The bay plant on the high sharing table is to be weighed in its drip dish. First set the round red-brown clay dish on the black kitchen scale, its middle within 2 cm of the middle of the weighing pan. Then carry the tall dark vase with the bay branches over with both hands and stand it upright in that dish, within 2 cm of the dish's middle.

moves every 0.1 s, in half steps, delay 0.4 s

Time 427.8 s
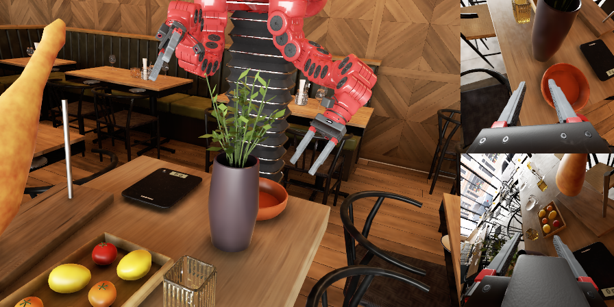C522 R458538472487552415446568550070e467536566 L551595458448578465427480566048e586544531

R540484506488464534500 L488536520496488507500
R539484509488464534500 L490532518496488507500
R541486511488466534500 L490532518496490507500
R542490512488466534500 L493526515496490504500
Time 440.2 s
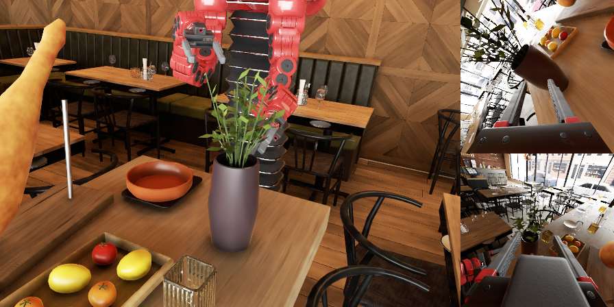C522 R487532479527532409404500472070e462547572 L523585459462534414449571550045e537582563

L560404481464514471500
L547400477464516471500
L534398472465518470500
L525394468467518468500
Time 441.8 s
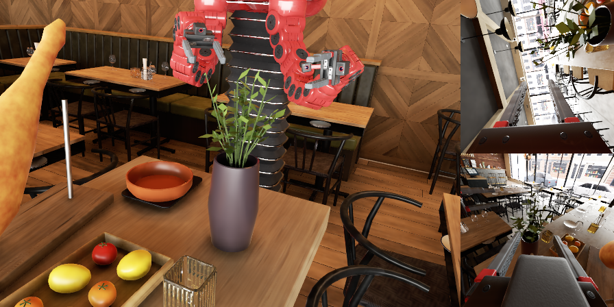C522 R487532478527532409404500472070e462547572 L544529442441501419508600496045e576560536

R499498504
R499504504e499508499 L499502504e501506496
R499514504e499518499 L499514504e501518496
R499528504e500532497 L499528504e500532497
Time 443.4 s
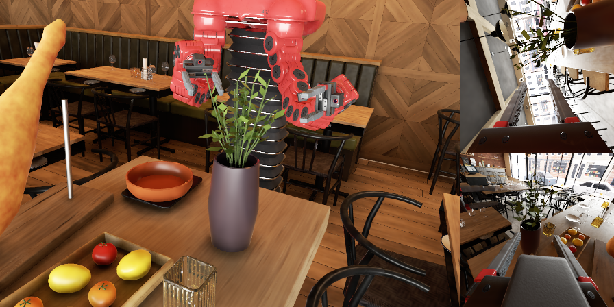C522 R487554479527532409404500472070e462567573 L543551441441502419509600496045e576578536

R500556503e499560499 L497556503e500560497
R500556503e499560499 L497556503e499558499
R500556503e499560499 L500556503e499558499
R500554503e500558497 L500554503e500558497
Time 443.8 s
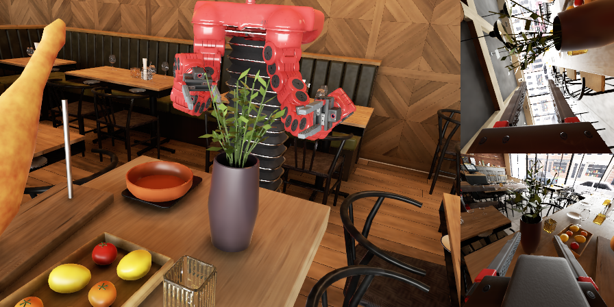C522 R487563479527532409404500472070e462577573 L543560442441502419509600496045e576588536

R499548504e500554497 L499546504e501554496
R497536503e500544494 L497536503e502542493
R497524503e499528493 L499522504
L500508503
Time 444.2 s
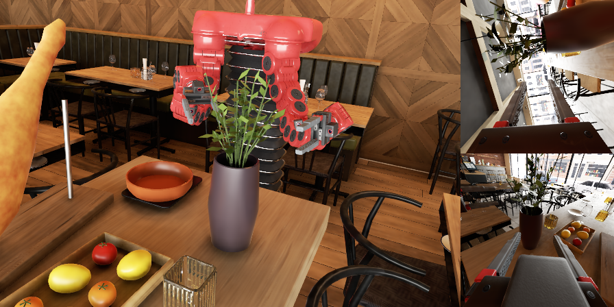C522 R487573479527532409404500472070e462587573 L543570441441502419509600496045e576598536

R499502504
hold
R500498503
hold
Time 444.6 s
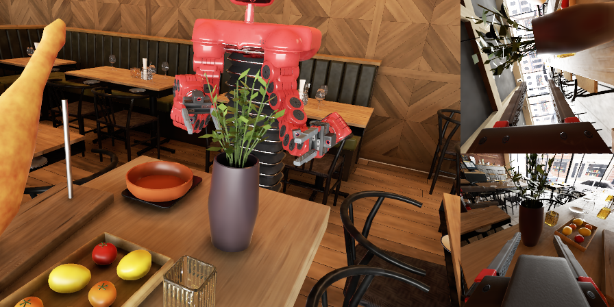C522 R487579478527532409404500472070e462594572 L543576441441502419509600496045e577606535

hold
R506504489 L489504491500500500467
R513512473 L475512477
R525522451 L457522458500502500500
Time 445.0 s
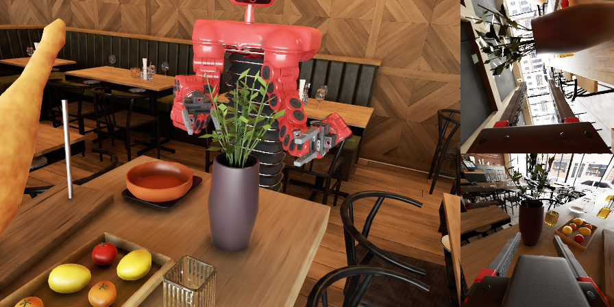C522 R487579479527532409404500472070e462595572 L543577441441502419509600496045e577606535

R531530434 L446530444
R537532426500500500500 L439536437
R537532423 L439538437
R534530431 L444534443500500500500
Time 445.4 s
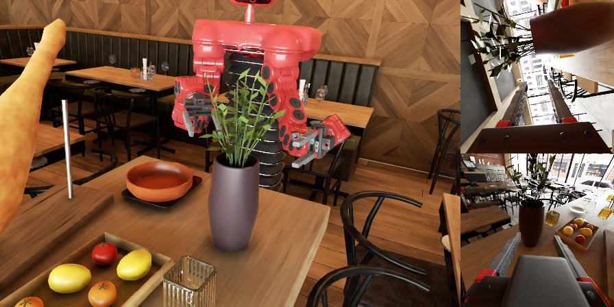C522 R489581474527533409404500471070e465595570 L540578438441501420509600496027e575606534

R529524441 L451530450
R523518455 L462524461
R519516468 L469516471
R512508483 L482508484
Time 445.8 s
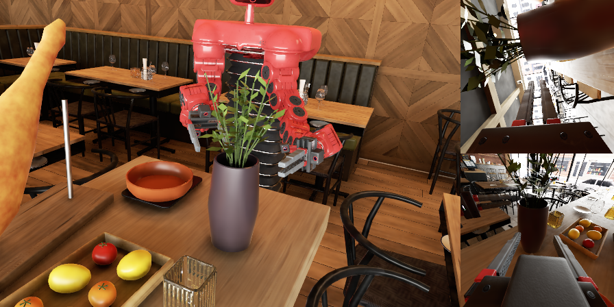C522 R494586463528533410404500471070e471594566 L532584428439501420508600495012e572604529

R504502493
L497502500
hold
hold
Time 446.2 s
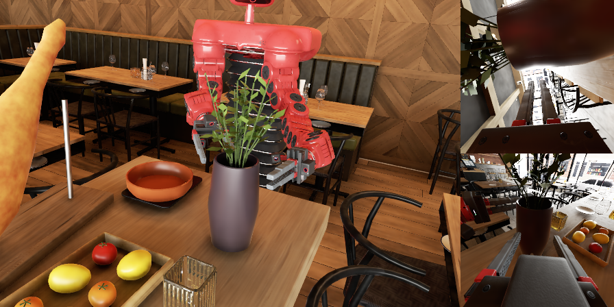C522 R498590455528533410404500471070e477591561 L525587421439501421508600495012e569600525

hold
R504496493 L491498506
R509498483 L484498507
R513498476 L477498508
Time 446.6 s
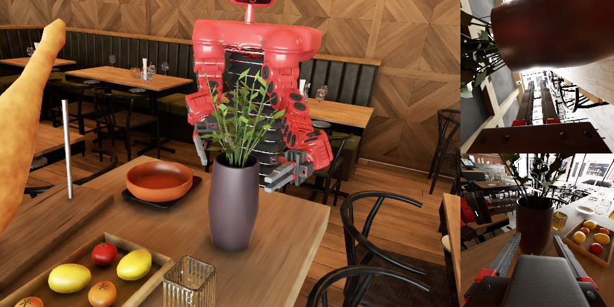C522 R498591454527533409404500471070e478591561 L525588421440501420508600496012e568599524

R515502475 L476498507
R516502473 L473500507
R517498475 L473498507
R520500481 L472498511
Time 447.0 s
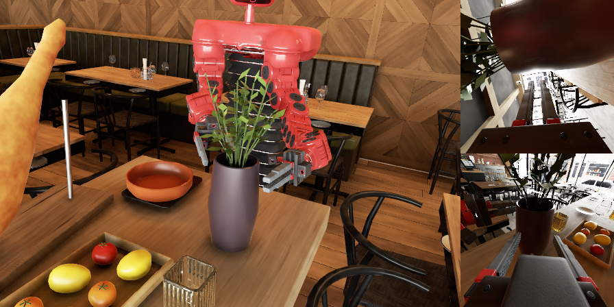C522 R499590452527532409404500471070e479590560 L523588421440502420508600495012e568599524

R521498488 L473498512
R524500493 L472498514
R526498495 L472496514
R523496495 L467498515
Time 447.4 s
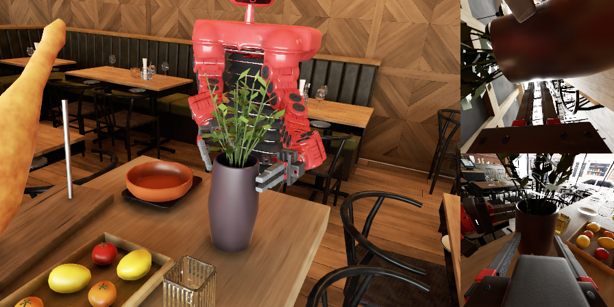C522 R502591447527533410404500471070e482586557 L519589421440501420508600496012e565600525

R523496495 L463496516
R526498495
hold
R530500493501492499500 L472500511
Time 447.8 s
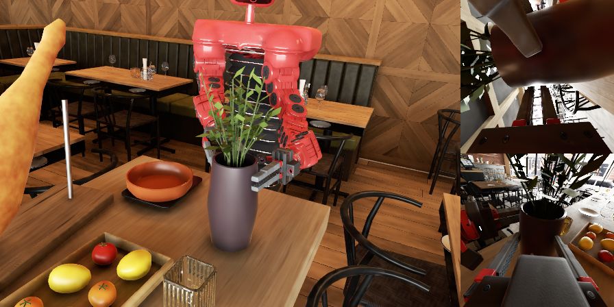C522 R505591445526533409404500472071e485583556 L517589422441501419508600496012e562602526

R528500495
R527500496501490499507
hold
hold
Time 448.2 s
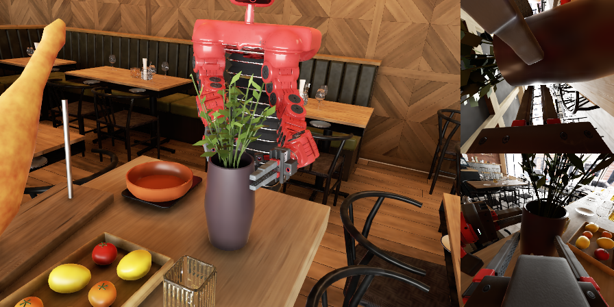C522 R505591445523533408403499476073e487583556 L516588423442501419508600496012e560602526

hold
hold
hold
hold
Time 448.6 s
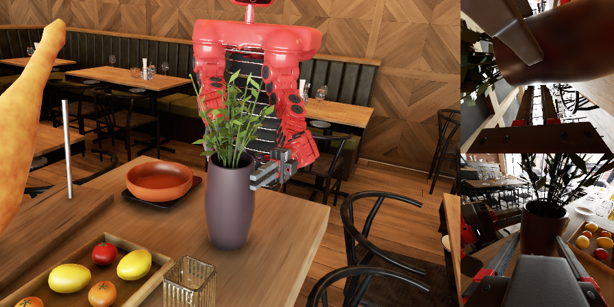C522 R505591445522533408403499476073e488582556 L516589423442501419508600496012e560602526

hold
hold
R531500495 L469498514
L466498514
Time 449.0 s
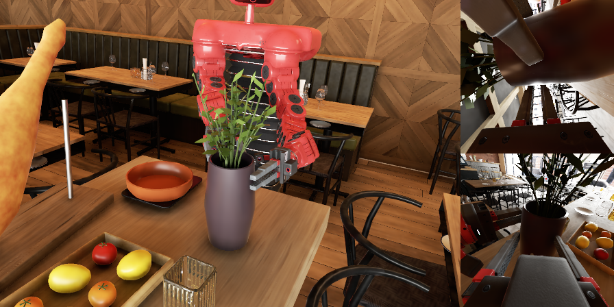C522 R505591445522533408403499476073e488582556 L516589423442501419508600496012e560602526

R533500493 L464500515
L466500514
hold
hold
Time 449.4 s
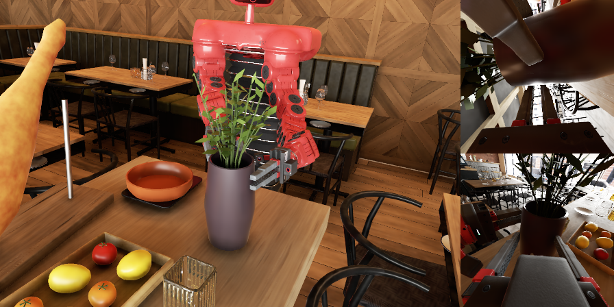C522 R505591445522533408403499476073e488582556 L516588423442501419508600496012e560602526

L466498514
R535492496e499474490 L466490514e489486500
R537476498e499460490 L466476514e490472498
R537456498e497442489 L469456514e490456498
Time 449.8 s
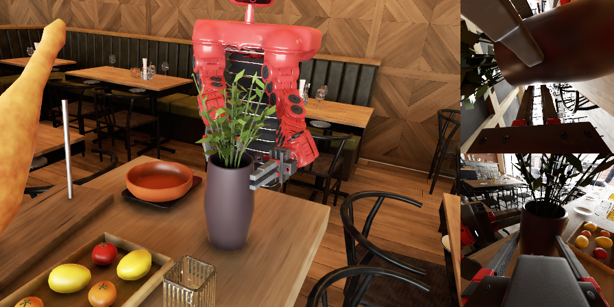C522 R504591445521533408403499477074e488582556 L516588423442501419508600496012e560603527

R537436501e497428489 L469432516e489442497
R534430501e496420487 L470418518e490434496
R533436502e497426489 L469422519e489438497
R534442503e497432489 L469428519e490442496
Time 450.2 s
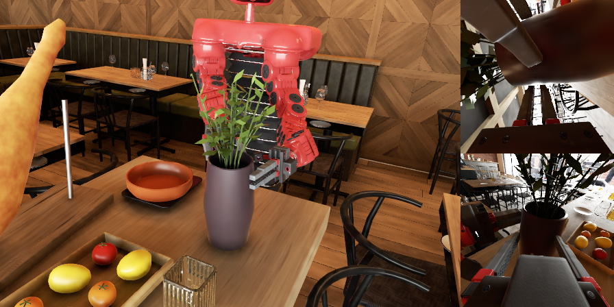C522 R504589444521533408403499477074e488580556 L516588423442502419508600496010e560601527

R535450502e496438487 L469436516e490446496
R534452501e496438487 L470440515e492448497
R534450501e495440489 L470438515e492446497
R533456502e495442489 L470442518e490450498
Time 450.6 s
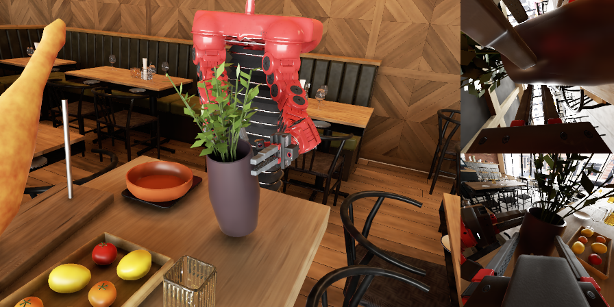C522 R505579444522534408403499477074e489571556 L516578423442502419510599496013e560592527

R533468502e496452490 L470454518e490460498
Re496466490 Le489474500
hold
L469486514
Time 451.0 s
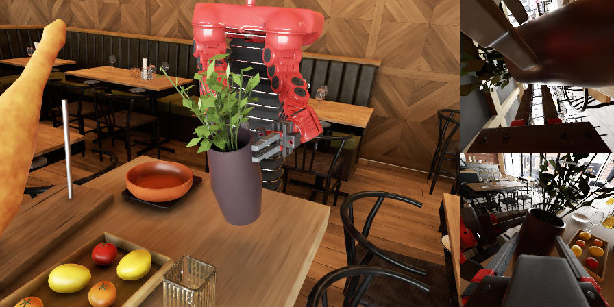C522 R505570444522534408403499477074e489561556 L516569423442502419510599496014e560583527

hold
hold
hold
hold
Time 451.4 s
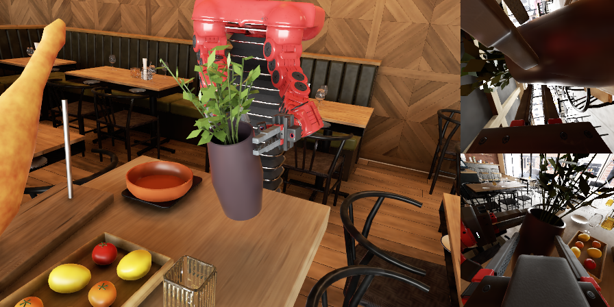C522 R505568444522534408403499477074e488559556 L516567423442502419510599496015e560580527

hold
R533498502 L469488516
R533508502e496496487 L469498516e490508496
R533524502e496514487 L469514516e490524496
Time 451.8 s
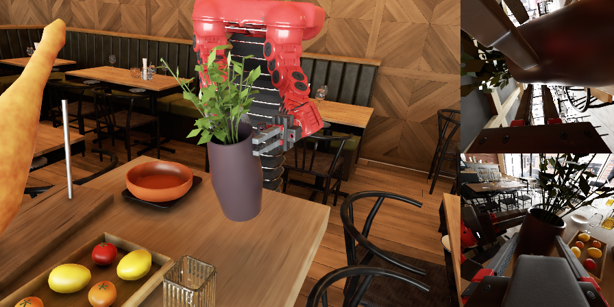C522 R505568444522534408403499477074e488559556 L516567423442502419510599496015e560580527

R534544501e496532487 L470534515e490542496
R533558499e496544487 L470548515e492554497
R533564499e496548487 L470552515e490558498
R533562502e497548489 L469552516e490558498
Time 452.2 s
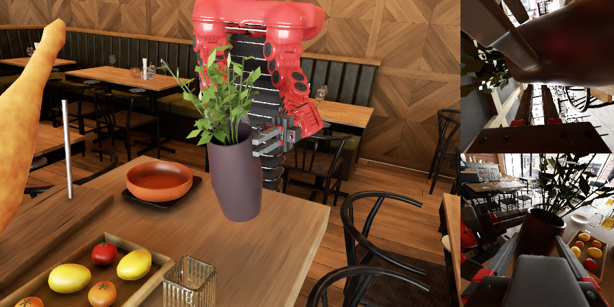C522 R505569444522534408403499477074e488559556 L516568423442502419510599495015e560580527

R533552502e497542489 L469542516e490554496
R533536502e499528487 L469528516e490542496
R534518501
hold
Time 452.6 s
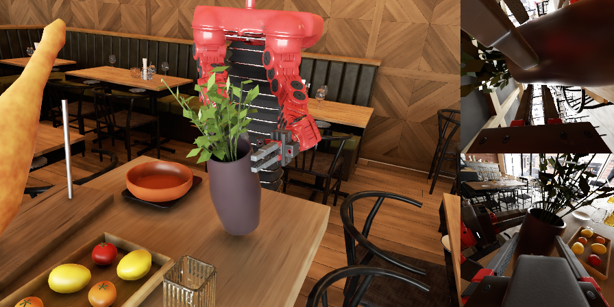C522 R505580444522534408403499477074e488568556 L516578423442502419510599496015e560589527

L470498512
hold
hold
R531508498
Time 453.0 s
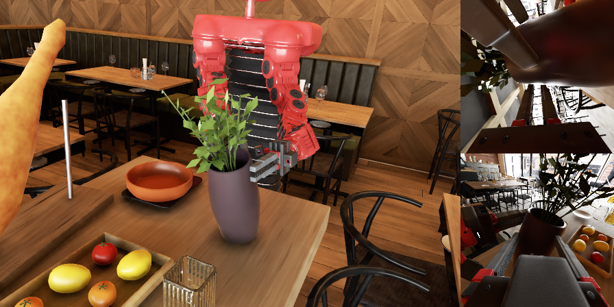C522 R505585445521532408403498477074e489577556 L516583423442501419510599495013e560597527

hold
R534508501 L470498515
R537506503 L473498518
R542506509 L478498524
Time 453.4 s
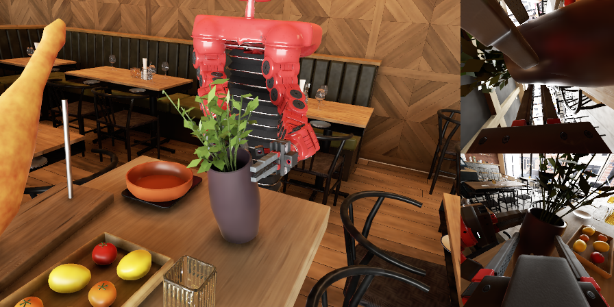C522 R505585445522532408403498477073e489577556 L516584423442502419510599495012e560597527

R546506513 L484498527
R552506516 L488498531
R555506519 L492500532
R553508521 L492500535
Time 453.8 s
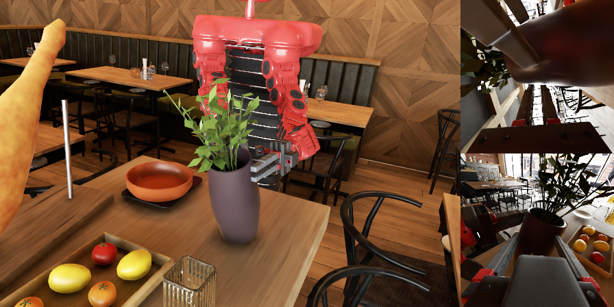C522 R505585445522532408403498477073e489577556 L516584424442501419510599495012e560598527

R552510522 L494502537
R552510522 L494502534
R551510518 L492504532
R549510516 L492504530
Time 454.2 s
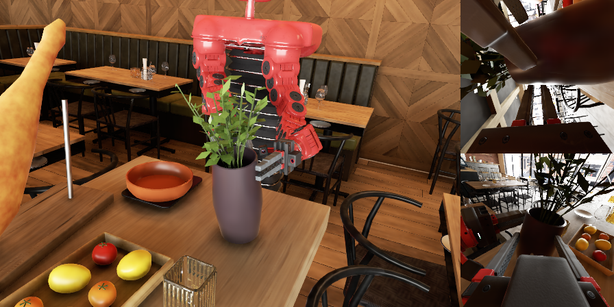C522 R509585448521533408403498477073e490580558 L520584427442501418509599495012e561600529

R546510513 L490504527
R544508511 L487502524
R540508506 L484500521
R535506502
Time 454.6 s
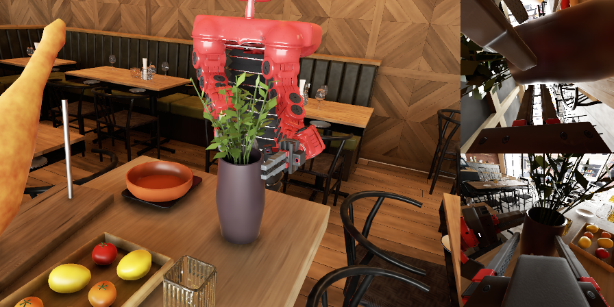C522 R512586452522533408403498477073e492584560 L523585430442501418508600495011e561604532

L476496515
hold
R528504498
hold
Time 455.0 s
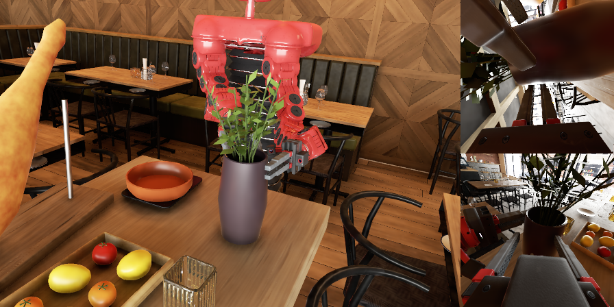C522 R515587455522533408403498477073e493586562 L525586433442501419508600496011e562606534

hold
hold
R517502500500490497500 L483494508
R506500506501494499500 L491494503499504499500
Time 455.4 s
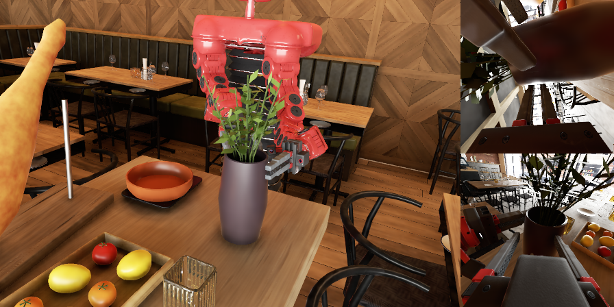C522 R515587455522533408403498477073e493587562 L526587433442501419508600496011e562606534

R491498511499494499500 L500494494
R474494514 L506494486
R460498505494490497500 L502496479497504500500
R458506497490486496500 L495500474499504501500
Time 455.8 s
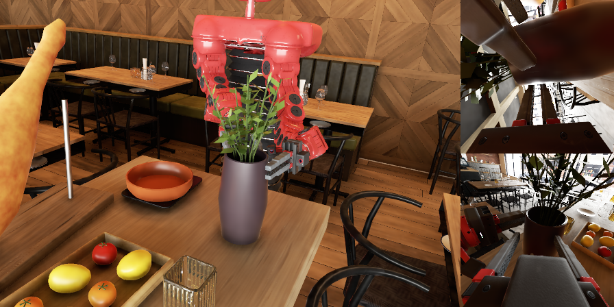C522 R515587455522532408403498476072e493587562 L525587433441502419508600496011e563606534

R465512490490482496500 L486502477499506501500
R470508490492482494500 L485504481499506501500
R482502495493488496500 L492500489
hold
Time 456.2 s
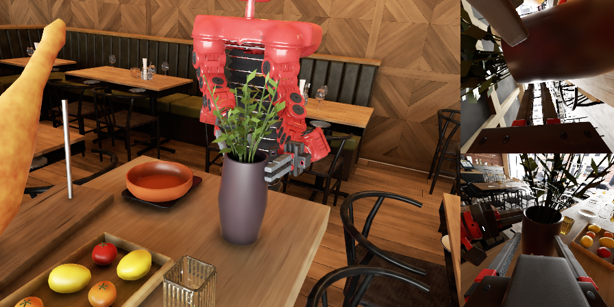C522 R511587456526531408404499473070e489589563 L525586430440501420508600495012e565604532

hold
R499496504
hold
hold
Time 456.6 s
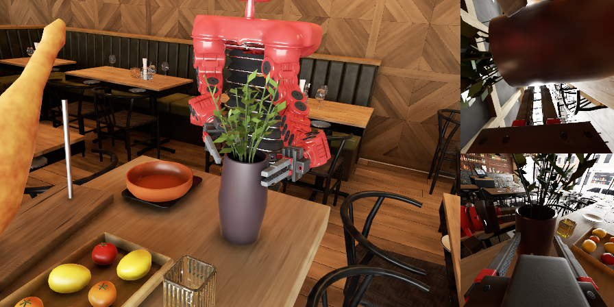C522 R507589454534526410406500465070e481591562 L523588426437499422507600494012e567601529

hold
R504496493 L496496504
R512496486 L490496504
R516496485 L483496508
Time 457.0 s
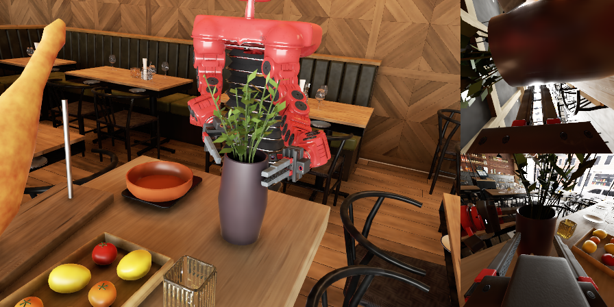C522 R507589454535525410407500464070e480592562 L523588426437500422507600494012e567601528

R520498489 L479496510
R521496493500500500500 L476496512
R524494496 L476496512
R523494498 L473498515
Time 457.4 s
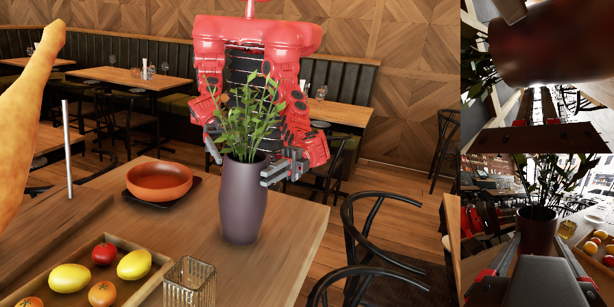C522 R508589452535525410407500464070e481591561 L522587426438500422507600494012e567601528

R528494498 L467498515
L466498514
R528494498
R528494498499492499507
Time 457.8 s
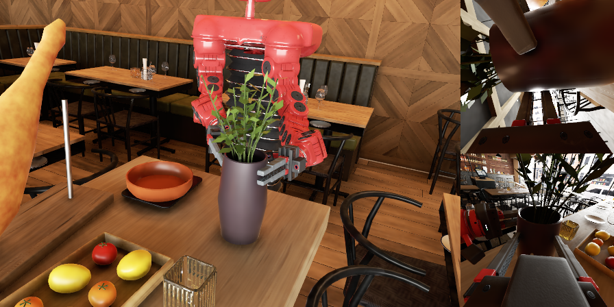C522 R510589451534526410406500465071e483589560 L521587427438500421507600494012e565602529

hold
hold
hold
hold
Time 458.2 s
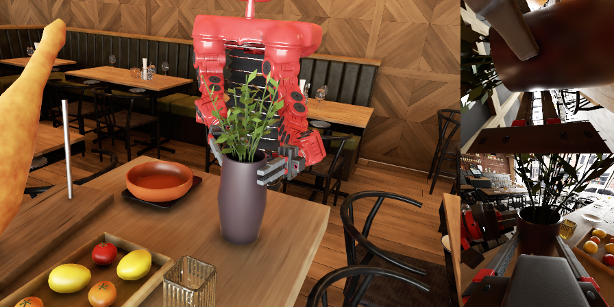C522 R510589451530526408405500468073e485589560 L521587427439500421507600494012e564602530

R530494499 L464498512
L463498514
L462498515
R531494498
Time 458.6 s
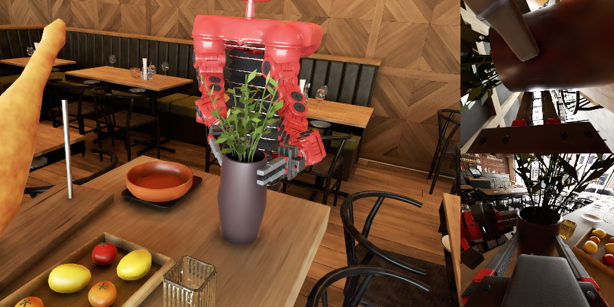C522 R510589450530526408405500469073e485589560 L521587427439500421507600494012e564602530

R531494498
hold
hold
R531490498e503480489 L463494514e483496500
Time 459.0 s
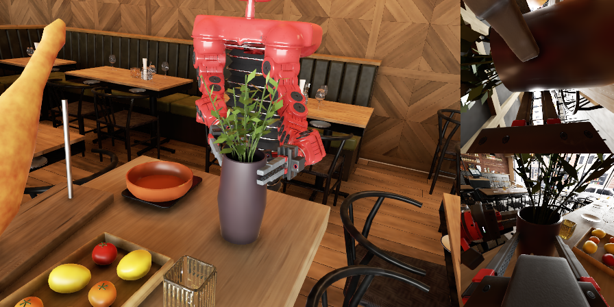C522 R510589450530526408405500469073e486589560 L521587428439500420507600494012e563603530

R531480498e503468489 L463482514e484484498
R533462499e502452487 L463464514e484466498
R534438501e503434486 L464442515e486448500
R537418503e503422486 L469422519e487434498
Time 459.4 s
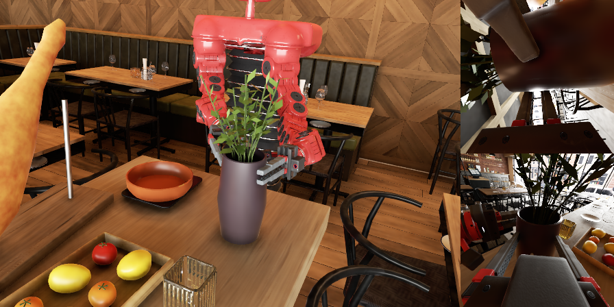C522 R510589450530526408405500469073e486589560 L521587428440500420507600495012e563603530

R538410505e504414485 L470414521e489428497
R537414503e503416483 L470418518e487430496
R534420501e502420484 L467424515e487432496
R533428499e502424484 L464432515e486436497
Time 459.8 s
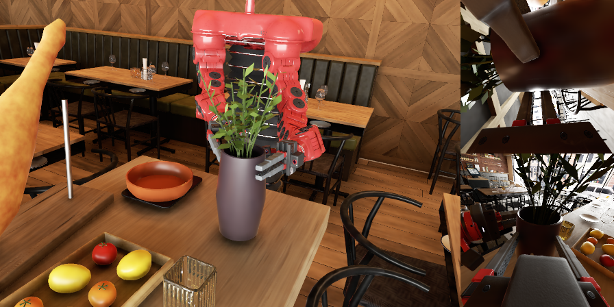C522 R509584450529527408405500470074e486585560 L520583427439500420507600495011e563598530

R533436499e502432487 L464440515e486442497
R534452501e502448487 L466456516e486458500
hold
hold
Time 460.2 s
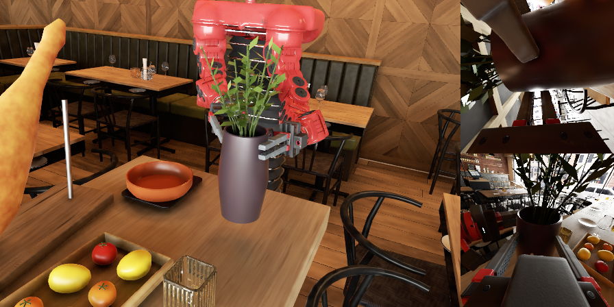C522 R510572450529527408405500469074e486573560 L520571427439500420507600495011e563587530

hold
hold
hold
hold
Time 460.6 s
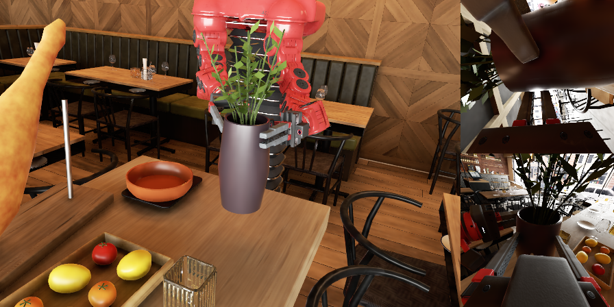C522 R510567450529527408405500470074e486566560 L520565427440500420507600494011e563580530

R530486505 L463490519
R527486507 L459490523
R518486513 L451490528
R512486516497488500500 L447490532499508499500
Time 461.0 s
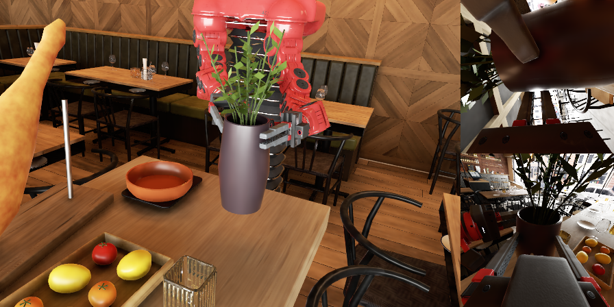C522 R510567450529527408405500470074e486566560 L520565427440500420507600494011e563580530

R508486520 L441490534
R504488521 L440492536499508499500
R502488523496488499500 L439492537499508499500
R502486523496490499500 L440488539
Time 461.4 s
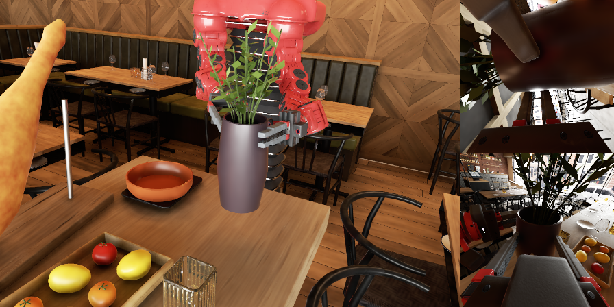C522 R508567451529527408405500470074e485567561 L519565428439500420507600494011e562581531

R502484523 L440488539497508500500
R502486523 L439490540
R500486523497490500500 L437492539499508501500
R500486523 L437492539
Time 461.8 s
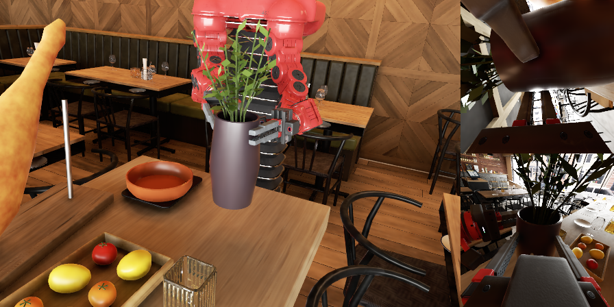C522 R504567455528527408404500471074e481570563 L514565432438501421508600495011e558582533

R500488523 L437490539497508500500
R501486521496488499500 L440488539
R501486521 L440490539499508499500
R501486521497490500500 L440490539499508499500
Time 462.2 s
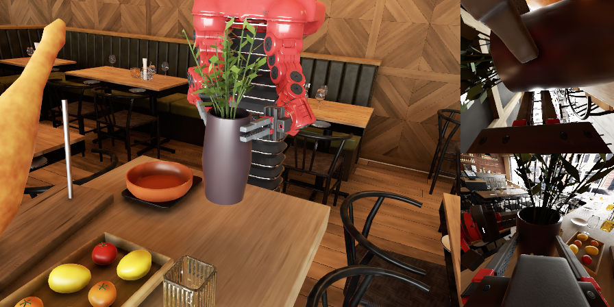C522 R499566459526527407404500473074e477572566 L509565436437500422507600495011e553584535

R500488523 L440490539497508500500
R501486521 L441490540497508500500
R498486521497488500500 L440492539497508500500
R498486521 L439492540
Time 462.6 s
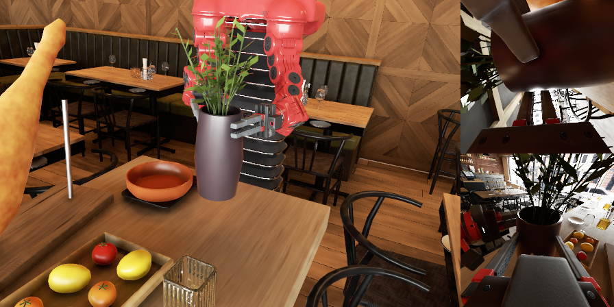C522 R494566463525527407404500474074e473575569 L504565440436501423507600495011e549585538

R498488521496490499500 L439492540497508500500
R498486521 L440490542497510500500
R500486520 L441490540
R500486520497488500500 L441490540
